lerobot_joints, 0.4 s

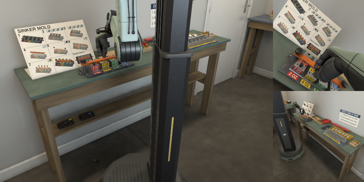R joints 83 -16 122 15 -70 -23, 194 -363 974, 1 -3 -100, 49 -87 3, 8, tips 20 42 149, 31 68 150, 8 69 149, -13 48 78. Torso joints 832. Base. Camera 126 900 1420, -9 -87 -49, -99 11 -1
{"j1.pos": 82.9, "j2.pos": -16.0, "j3.pos": 121.7, "j4.pos": 14.8, "j5.pos": -69.8, "j6.pos": -23.2, "grip.pos": 7, "thumb_x.pos": 19.8, "thumb_y.pos": 41.7, "thumb_z.pos": 149.2, "index_x.pos": 30.9, "index_y.pos": 68.0, "index_z.pos": 150.2, "middle_x.pos": 7.9, "middle_y.pos": 69.0, "middle_z.pos": 149.2, "ring_x.pos": -13.3, "ring_y.pos": 48.3, "ring_z.pos": 77.8, "t1.pos": 832.0, "forward.pos": 0.0, "left.pos": 0.0, "turn_left.pos": 0.0}

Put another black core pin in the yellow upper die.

{"j1.pos": 82.9, "j2.pos": -16.1, "j3.pos": 120.7, "j4.pos": 15.0, "j5.pos": -68.8, "j6.pos": -23.5, "grip.pos": 5, "thumb_x.pos": 19.8, "thumb_y.pos": 43.0, "thumb_z.pos": 149.1, "index_x.pos": 30.7, "index_y.pos": 67.1, "index_z.pos": 150.0, "middle_x.pos": 7.9, "middle_y.pos": 68.5, "middle_z.pos": 148.9, "ring_x.pos": -13.4, "ring_y.pos": 48.3, "ring_z.pos": 77.3, "t1.pos": 832.0, "forward.pos": 0.0, "left.pos": 0.0, "turn_left.pos": 0.0}
